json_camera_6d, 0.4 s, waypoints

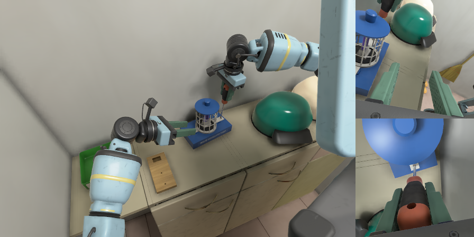R 200 -97 786, 2 64 77, -43 -69 58, 31. L 34 31 633, 88 -4 48, 45 41 -79, 44. Base. Camera 690, -6 -71 -71
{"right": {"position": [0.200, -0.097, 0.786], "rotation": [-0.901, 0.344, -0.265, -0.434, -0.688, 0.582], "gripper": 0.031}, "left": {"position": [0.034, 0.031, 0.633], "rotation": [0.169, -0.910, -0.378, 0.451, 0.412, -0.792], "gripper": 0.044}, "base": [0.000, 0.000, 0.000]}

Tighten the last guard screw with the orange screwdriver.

{"right": {"position": [0.201, -0.096, 0.788], "rotation": [-0.297, 0.737, -0.607, -0.955, -0.216, 0.205], "gripper": 0.000}, "left": {"position": [0.034, 0.032, 0.633], "rotation": [0.168, -0.911, -0.377, 0.451, 0.412, -0.792], "gripper": 0.044}, "base": [0.000, 0.000, 0.000]}
